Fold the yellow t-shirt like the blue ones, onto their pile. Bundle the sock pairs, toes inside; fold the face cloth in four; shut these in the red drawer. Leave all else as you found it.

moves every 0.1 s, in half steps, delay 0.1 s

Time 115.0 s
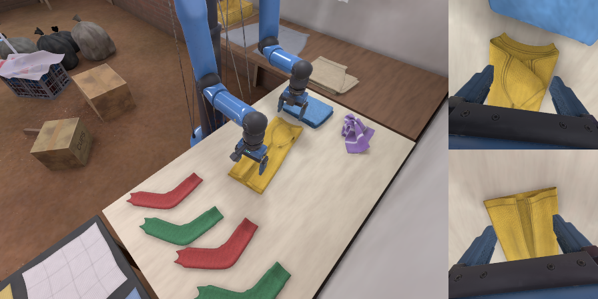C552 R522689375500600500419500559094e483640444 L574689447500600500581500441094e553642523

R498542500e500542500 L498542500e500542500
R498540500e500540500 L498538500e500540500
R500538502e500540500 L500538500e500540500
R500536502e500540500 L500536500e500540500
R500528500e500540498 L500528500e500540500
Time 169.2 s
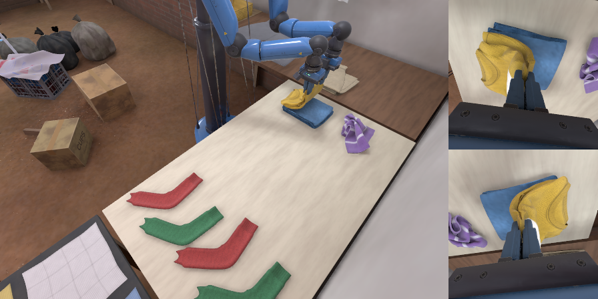C552 R596671466512599510431501572008e512620482 L614671484489599488569499428007e568626550

R519526481 L519526481
R517528481500500500500 L518528483
R518528483 L518528483500500500500
R518528483 L518528483500500502500
R515528481502500502500 L518528483
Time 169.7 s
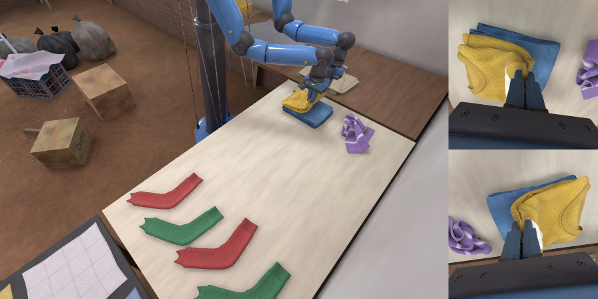C552 R601679461511599511431500572008e518617479 L620679479489599489569500427007e573624545

R516528483 L516530483502500500500
R516530483 L516530483502500500500
R516532483 L516530485
R516530485500500502500 L514530488500500502500
R512528488502500502500 L512528488502500502500
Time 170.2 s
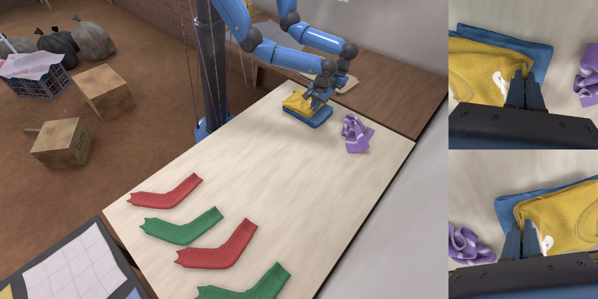C552 R606688456511599512431499572008e526611475 L624688474488599490569501427007e578621539

R509524491502500502500 L509526493502500502500
R503518495 L505518495
R502510498 L504510497
R498506498
R498504500 L500502500
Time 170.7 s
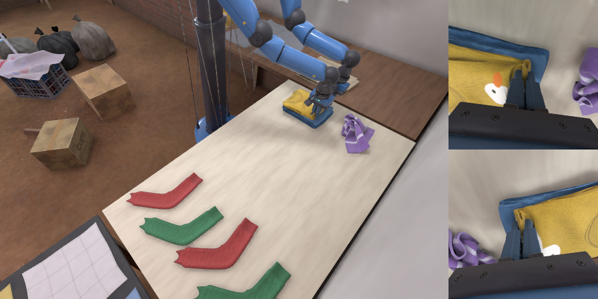C552 R608694454509599513431497572008e534604471 L627694472486599491569503427007e582618535

hold
hold
hold
hold
R500500498498500498508 L502498498498500498509
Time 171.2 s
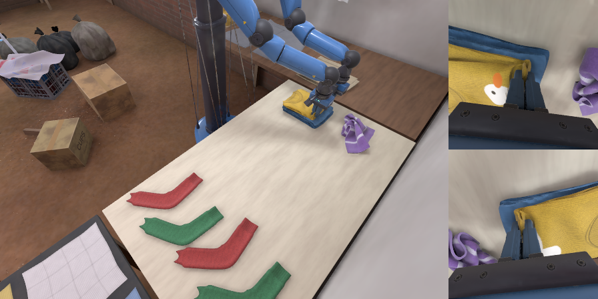C552 R608694454509599513431497572008e534604471 L627694472486599491569503427007e582618535

R501496496495500495520 L503494495495500495521
R505494493495500495500 L507492493495500495500
R507494491495500497532 L509492491497500496533
R511492490 L511494490497500496500
R511492490497500496517 L509494491497500496514
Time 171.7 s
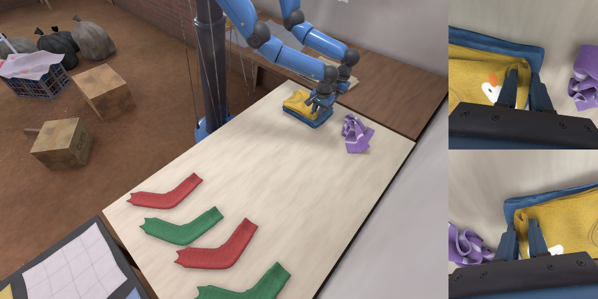C552 R609693452513599509431502572035e532606472 L628692470490599488569498427037e582618535

R511492490495500497500 L509492491495500497500
R507494491495500497500 L508492489495500497500
R511492490495500495500 L510492488495500497500
R512492486495500495500 L514492486495500495500
R516488483493500495500 L516490485493500493500
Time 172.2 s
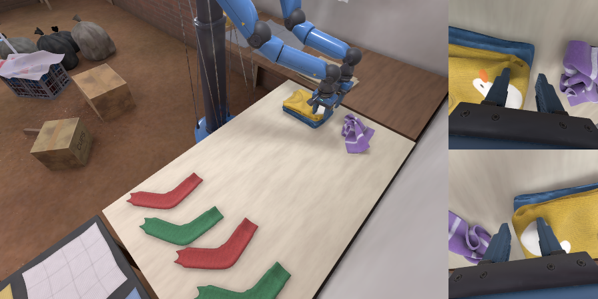C552 R612691450516599506431507572044e532606472 L631691467493599484569493428044e582618535

R516486483493500493500 L514486484493500493500
R514480488493500493500 L512480486493500495500
R509474493493500495500 L509472491493500495500
R504464497495500495500 L502464498495500495500
R496456503497500496500 L497458505497500496500
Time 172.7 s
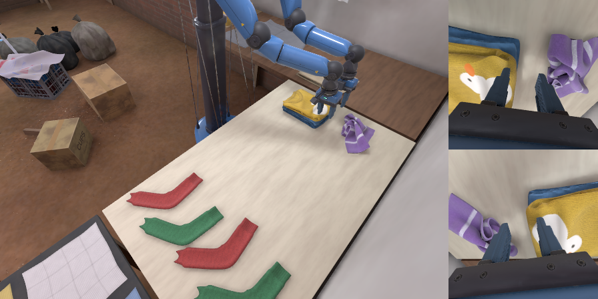C552 R616686446521598500432515572044e531607472 L635686463498598478568485428044e582618535

R488452512498500498500 L490452512
R481452519 L483452519
R476458526 L476456526
R474466528 L472466529500500500500
R481482519 L482482517
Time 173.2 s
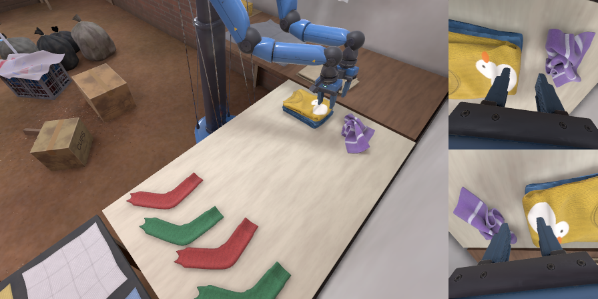C552 R612672450523597498432518571044e521615477 L630672468500597477568483429044e576622542

L495494505
R500500500
hold
L500502500
hold
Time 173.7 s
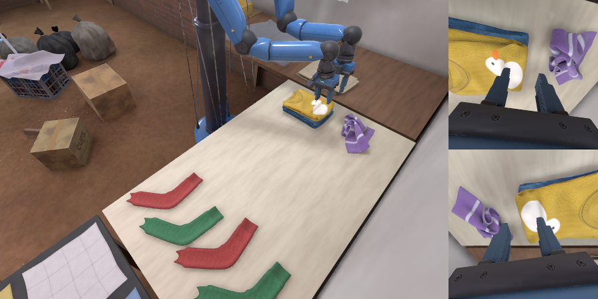C552 R610671452523597498432517571044e520615478 L629671470500597477568483428044e575623542

hold
L498498500
R500500500 L498500498
hold
hold
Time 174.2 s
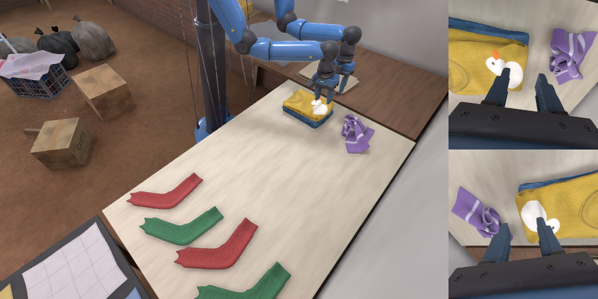C552 R610671452523597498432517571044e520615478 L628671470500597477568483429044e575623542

hold
R502496498500504498500 L504496499500496500500
R503492493502508498500 L508492499498490500500
R504486487501512496500 L515484494498484500500
R507480481501518496500 L523480490496476503500
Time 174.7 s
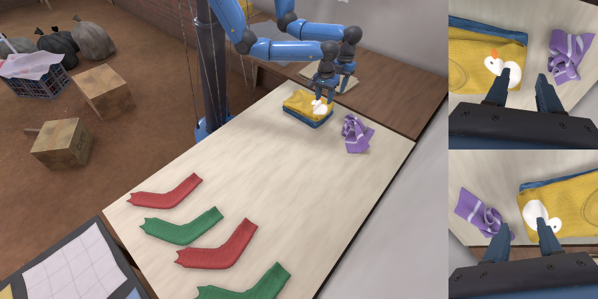C552 R610670451524597498434518573044e520615477 L629670469501597476570482431044e576623542

R510476474503524493500 L528476488496468503500
R514472470503528491500 L532472485496464503500
R514472470503528491500 L534472483494464503500
R516472471503528493500 L536472482494464503500
R518474471503528493500 L535474480496464503500
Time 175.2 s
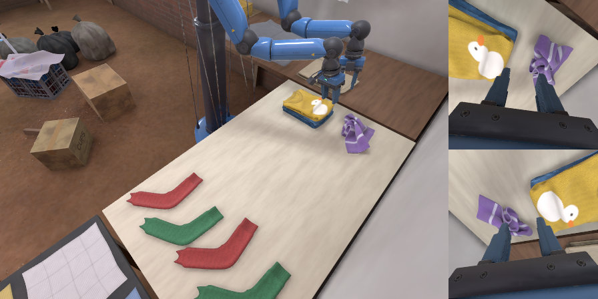C552 R614663443530595493457520588044e522614474 L638663465507596473589482459044e581620537

R519476469503528491500 L535474478496464503500
R521474468503528491500 L533474477494464503500
R524474470503528491500 L535474474494464503503
R526476472503528491500 L534476472494464503500
R526478472505528491500 L532478473492466503500
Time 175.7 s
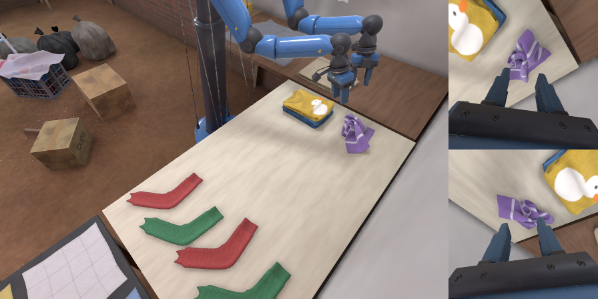C552 R619657435534593488481519596044e525611472 L647657459513595473598484490044e586616532

R530476469506528489500 L534478470492466503500
R532478469506530487500 L536478468490464504500
R532478469506530485500 L535478466490464504500
R532478469506530487500 L535478466490466504500
R535478466506530487500 L537478464488466504500
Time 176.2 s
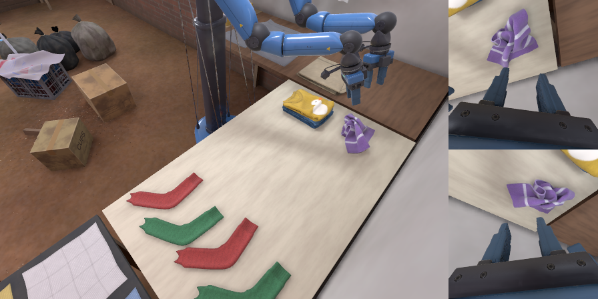C552 R628651427540590483511514598044e531606468 L657651450519594471596489525047e592609525

R537480466506528487500 L539480464490466504500
R539480466506528487500 L541480463490466504500
R539480466504530487500 L539480462490466504500
R538482470504528487500 L535484464490468502500
R533484475504522489500 L532486469492474501500
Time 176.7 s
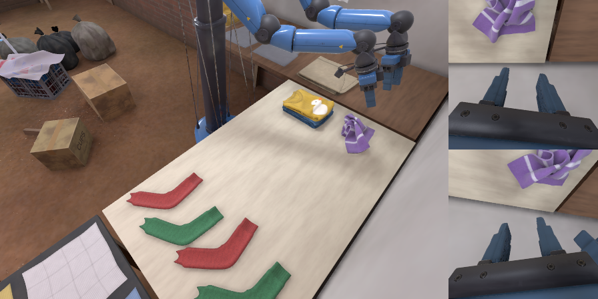C552 R638645417545586475540505591044e539596464 L668645440525592469583496556047e599599516

R522488483503514493500 L521488479494482501500
R513492490501510496500 L512492488496488501500
R505496495
L500498500
hold
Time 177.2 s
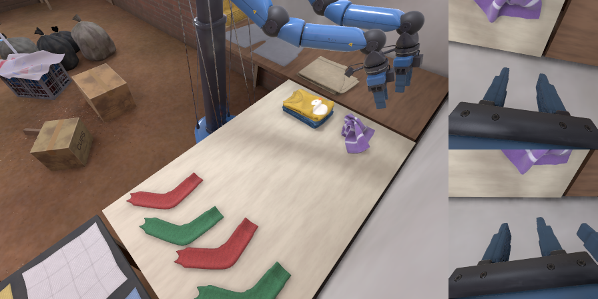C552 R644643412546584471552500585044e544589462 L673643434529591469573500569047e603592512

L500498500
hold
hold
hold
L500498500
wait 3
R500502498 L500502500
R500508498e500510498 L500508500e500510500
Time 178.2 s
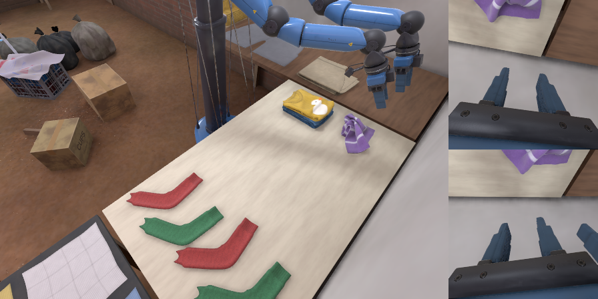C552 R644643412546584471552500585044e544590462 L673643434529591469573500569047e603592512

R500518500e500522500 L500518500e500522500
R498530500e500532500 L500530500e500532500
R500538500e500538500 L500538500e500538500
R500546500e500542500 L500546500e500542500
R500550500e500540500 L500550500e500542500
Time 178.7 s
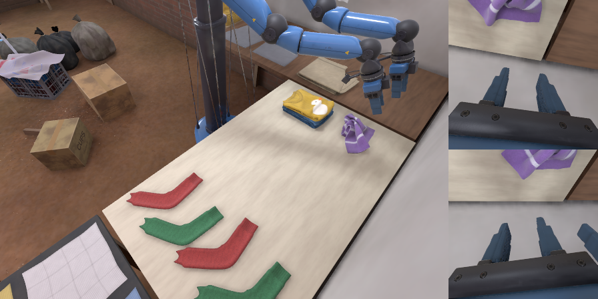C552 R644651412546584471552500585044e544596462 L673651434529591469573500569047e603598512

R500548500e500540500 L500548500e500540500
R500540500e500542500 L498542500e500542500
R500538500e500542500 L498538500e500542500
R498540502e500542500 L500540500e500542500
R500540502e500542500 L500540500e500540500
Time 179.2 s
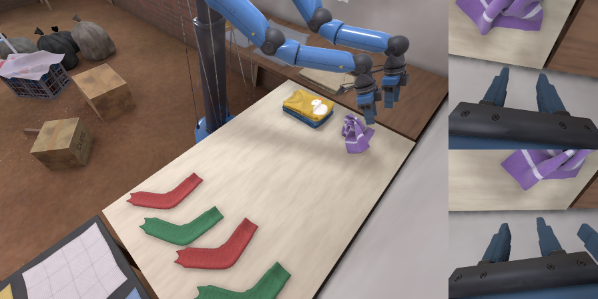C552 R644664412546584471552500585044e544608461 L673664434529591469573500569047e603610512

R500540500e500540500 L500540500e500542502
R500538500e500540500 L500538500e500542502
R500538500e500540500 L500538500e500542500
R500540500e500542500 L500538500e500542500
R500542500e500544500 L498542502e500544502
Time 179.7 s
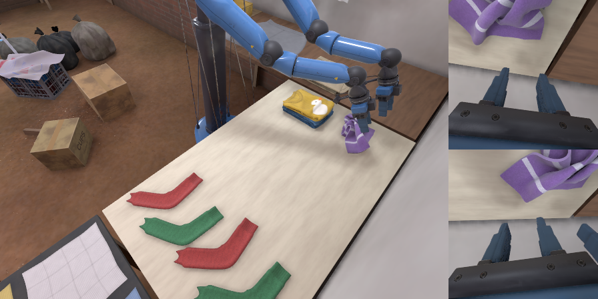C552 R644675412546584471552500585044e544619461 L674676434529591469573500569047e603622511

R498542500e498542500 L500544500e500544502
R498540500e498542500 L500540500e500540500
R500538500e500540500 L500536500e500540500
R500540500e500540500 L498540500e500542500
R500540500e500542500 L498542500e500542500
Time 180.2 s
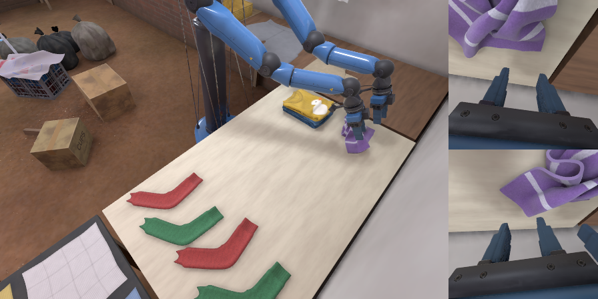C552 R644688412546584471552500585044e544633461 L673689434529591469573500569047e603636512

R500536500e500542500 L500538500e500542500
R500528500e498544500 L500528500e500542500
R500518502e498532500 L500518502e500530500
R498510502 L500508502
hold
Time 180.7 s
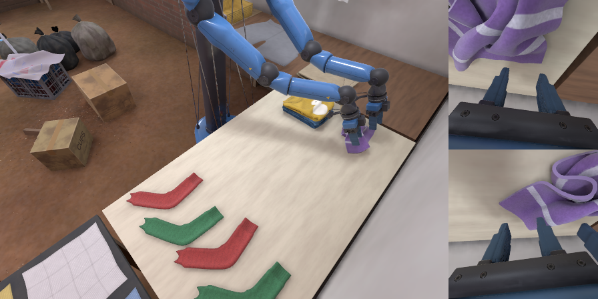C552 R644695412546584471552500585044e544642462 L674696434529591470573500569047e603645512

L498500500
hold
hold
R500504498 L502504500
R500508498500500500497 L504508497500500500496
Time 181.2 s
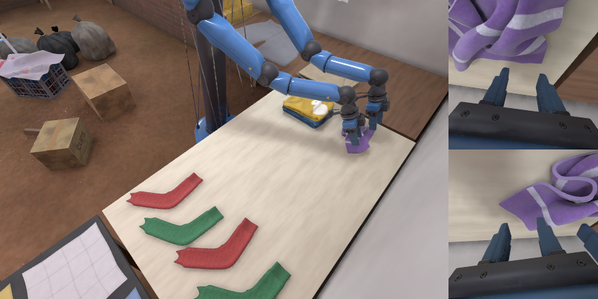C552 R644696412546584471552500585044e544642462 L674696434529591469573500569047e603644512

R502512498 L507514495
R502520498 L511520494498500500493
R502526498502500500500 L510526496
R502530498 L506532497500500500500
R500530500 L502530498
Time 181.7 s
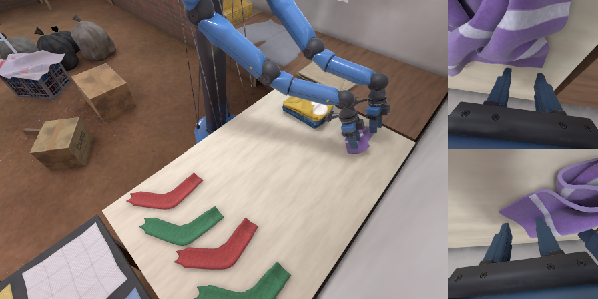C552 R644701412546584472552500585041e545640461 L676702433529591469573500569040e605641510

R498526500 L498526500
R498518500 L498518500
R500510500 L500508500
R500504500500500500497 L500504500
hold
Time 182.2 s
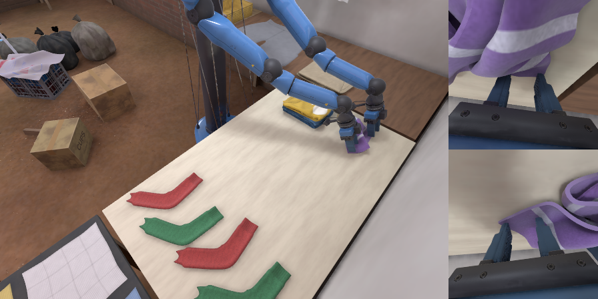C552 R644706411547584472552500585041e547637460 L676706433529591469573500569040e606639509

hold
R500504500500500500508
hold
hold
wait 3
R500504502500500500495 L498504498500500500494
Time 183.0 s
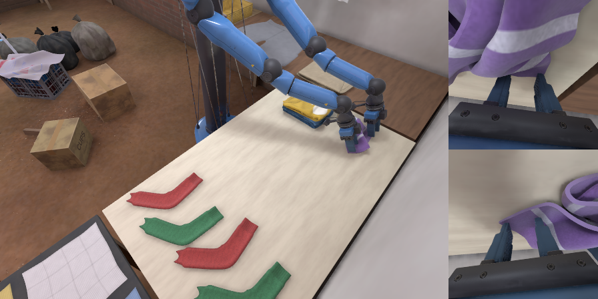C552 R644706411547584472552500585039e547637460 L676706433529590469573500569040e606639509

R503504504500500500490 L498504498500500500490
R503504506 L495504497
R503504506500500502490 L495504497500500502490
R503504506 L495504497
R503504506500500500490 L495504497500500500490
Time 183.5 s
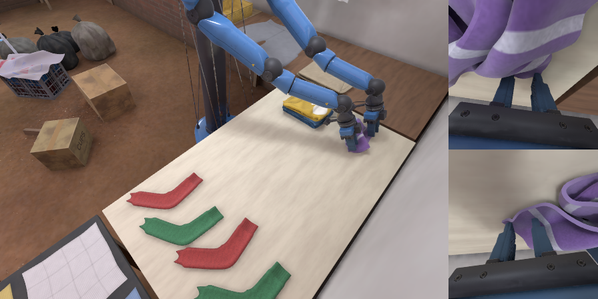C552 R645706412546584471552500585029e547636460 L675706432529591469573501569030e606638508

R503504508500500500490 L495504495
R501504508502500500490 L495504497502500500496
R501504506502500500494 L493504497
R503504506500500500490 L493504497500500502495
R503504508500500502490 L495504497
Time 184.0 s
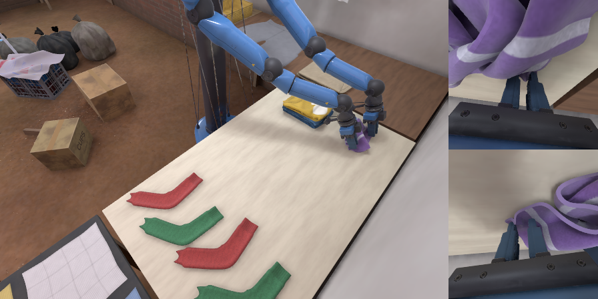C552 R646706413547584472552500585019e547636461 L674706431529590469573500569012e605638508

R503504508500500502490 L495504497
hold
R500504502500500500503
R498504500502500500495 L498504500500500500494
R498504500502500500494 L498504500500500500494
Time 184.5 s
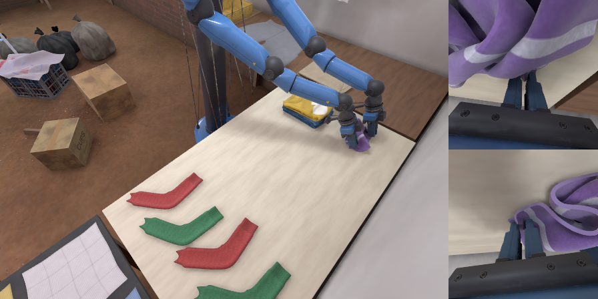C552 R646706414547584472552500585012e548636461 L674706430529590469573500569005e605638508

R498504500500500500494
R500504500500500500494
hold
L500504500500500500490
hold
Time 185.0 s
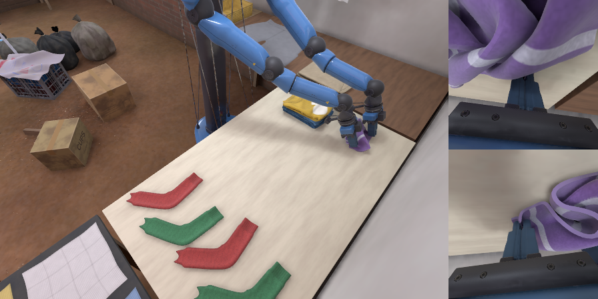C552 R646706414547584472553499585004e548636461 L673706430529590469573500569004e605638508

hold
hold
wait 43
R498500498 L500500502
R495494497 L500494502
R495484493 L501482504
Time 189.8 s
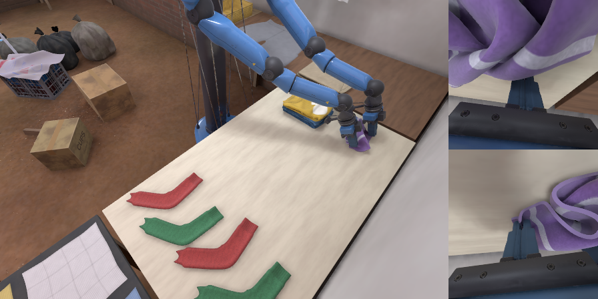C552 R646706414547584472552499585004e547637461 L673706430529590469573501569004e604639508

R494472489 L501470504
R490466487500502502500 L501464504
R488464488501504504500 L499462506
R488462486503506504500 L497460507
R488462486503508504500 L497462507
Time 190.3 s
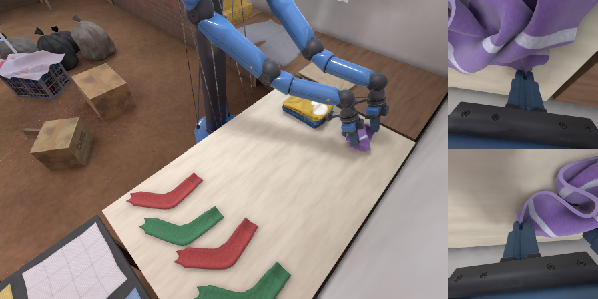C552 R644699411545585472554500584004e545640461 L674699431529590469573501569004e604642510

R488460486503510506500 L495462507
R488460486505510505500 L493462509
R490464487505508505500 L493466509
R491472491503506504500 L493472507
R493480495501504504500 L495480505
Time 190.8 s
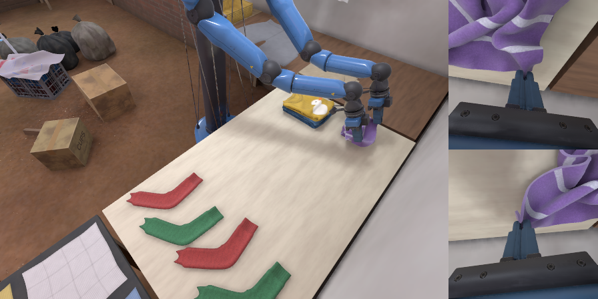C552 R641688407539588471560499580004e546637458 L672688434529590469573501569004e602645511

R495488497500504502500 L496488503
R500492498
L500498500
hold
hold
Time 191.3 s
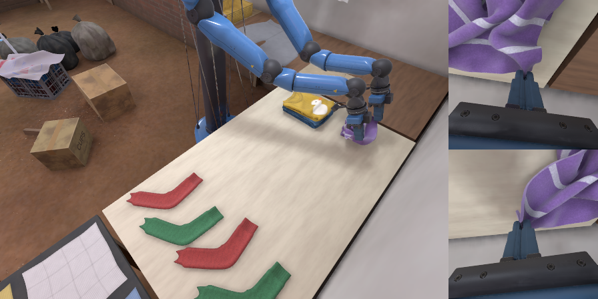C552 R640685406537588471562500578004e546637458 L671685434529590469573501569004e602645512

hold
R498494500 L500494500
R498486500e500486500 L500486500e502484498
R500478500e502472500 L500476500e500472498
R500468502500500500500e502464500 L498466502e500466500
R498460502e500460500 L498460502e500462500
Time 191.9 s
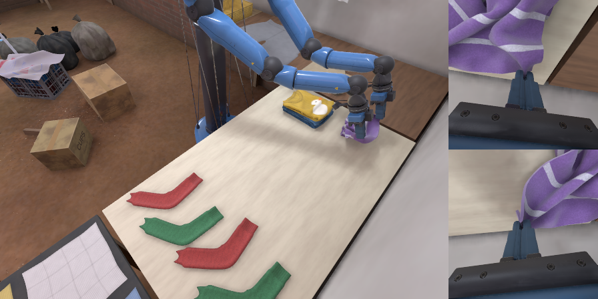C552 R640681406537588471562500578004e546634458 L672681434529590469573500569004e602642511

R500452500e500456500 L500454500e502456498
R500446500e502456500 L500446500e502454498
R498448500e500458500 L498448500e502456498
R498454500e500458500 L498454500502500500500e502456498
R500458500e500458500 L498458500e500458498
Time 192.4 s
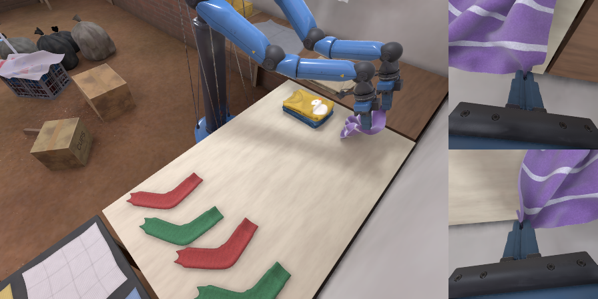C552 R640667406537588471562500578004e546620458 L671667434529591469573500569004e602628511

R500460500e500460500 L500460500e500460500
R500460500e500460500 L500460502e500460502
R498458500e500458500 L500458502e500460502
R500454500e500458500 L500456500e500458500
R498460502e500460500 L500458500e500460500
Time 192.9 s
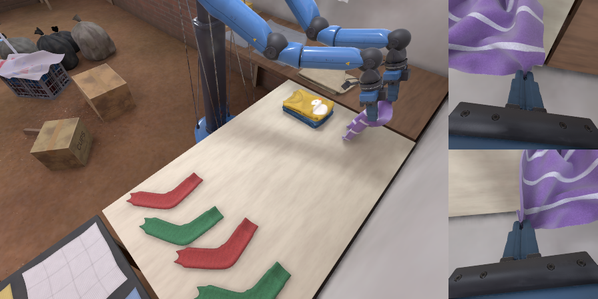C552 R640656406537588471562500578004e546610458 L672656434529591469573500569004e602619511

R498462502e500460500 L498462500e500460500
R500460500e500458500 L500460500e500460502
R500458500e502458500 L500458500e500460500
R500456500e500460500 L500456500e500460500
R500460500e500460500 L498460500e500462500
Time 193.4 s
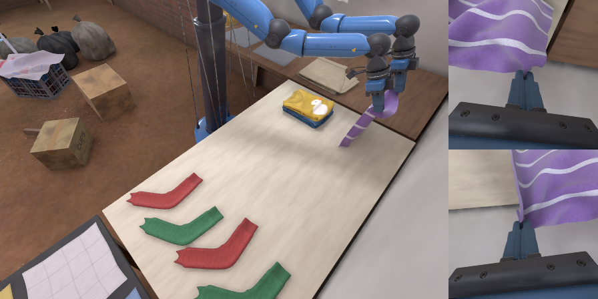C552 R640644406537588471562500578004e546597458 L672644434529591469573500569004e602605511

R498462500e500460500 L498462500e500462502
R498460500e500460500 L500460502e500460502
R500458500e500458500 L500458502e500460500
R500458500e500460500 L500458500e500460500
R498462502e500462500 L500462500e500462500
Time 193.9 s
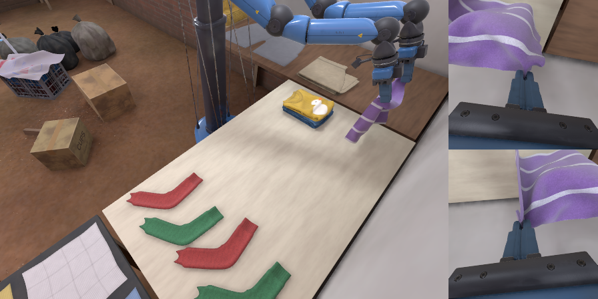C552 R640634406537588471562500578004e546588458 L672634434529591469573500569004e602596511

R498460500e500460500 L500460500e500462500
R500460500e500460500 L498460500e500462502
R500466500e500460500 L498466500e500462502
R498478502e500464500 L498478500e498468502
R500486500e500478500 L500486500e500480502
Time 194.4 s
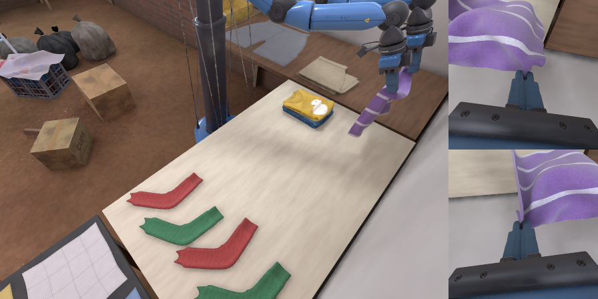C552 R640624406537588471562500578004e546577458 L671624434529591469573500569004e602585511

R500494500
hold
R500498500
hold
hold
